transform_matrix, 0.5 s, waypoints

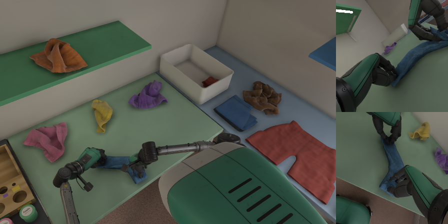R 452 -66 31, -27 2 -96, 96 -5 -27, 1, tips 15 38 125, 22 55 126, 4 54 125, -13 51 122, -28 54 109. L 613 16 20, 15 -49 -86, -27 82 -51, 0, tips 15 -40 124, 21 -53 125, 4 -53 125, -13 -49 122, -28 -50 109. Base. Camera 9 265 1015, 48 -50 -72, -65 -75 9
right matrix: 0.051 0.962 -0.269 0.452 0.999 -0.049 0.016 -0.066 0.002 -0.270 -0.963 0.031; gripper: 0.001; thumb: 0.015 0.038 0.125; index: 0.022 0.055 0.126; middle: 0.004 0.054 0.125; ring: -0.013 0.051 0.122; little: -0.028 0.054 0.109
left matrix: -0.952 -0.266 0.152 0.613 -0.307 0.817 -0.489 0.016 0.006 -0.512 -0.859 0.020; gripper: 0.000; thumb: 0.015 -0.040 0.124; index: 0.021 -0.053 0.125; middle: 0.004 -0.053 0.125; ring: -0.013 -0.049 0.122; little: -0.028 -0.050 0.109
base: 0.000 0.000 0.000

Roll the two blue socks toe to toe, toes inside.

right matrix: 0.059 0.998 0.021 0.456 0.998 -0.059 0.002 -0.066 0.003 0.021 -1.000 0.027; gripper: 0.016; thumb: 0.015 0.032 0.124; index: 0.021 0.061 0.125; middle: 0.004 0.060 0.125; ring: -0.013 0.060 0.122; little: -0.028 0.063 0.109
left matrix: -0.952 -0.267 0.152 0.613 -0.307 0.817 -0.489 0.016 0.006 -0.512 -0.859 0.019; thumb: 0.015 -0.038 0.124; ring: -0.013 -0.048 0.122
